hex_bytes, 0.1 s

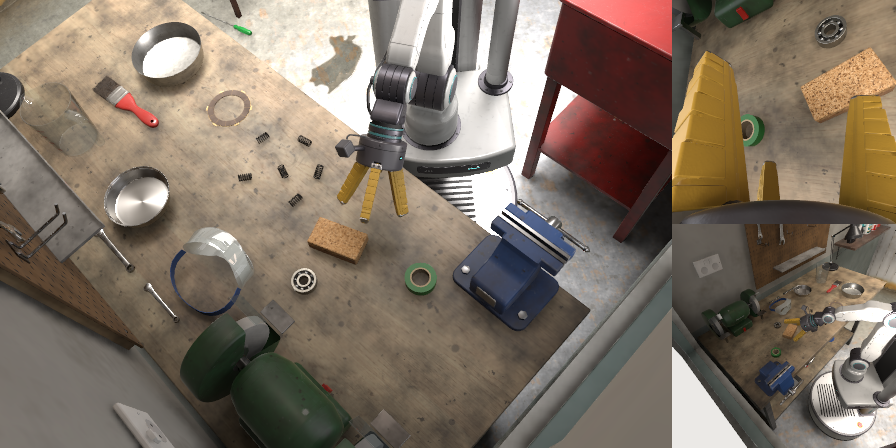R -81 1016 512, -27 64 -72, -79 28 54, 101. Camera 1129, -13 89 44, 99 14 0

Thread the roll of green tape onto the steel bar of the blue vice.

7ED72F8918597F27FF386
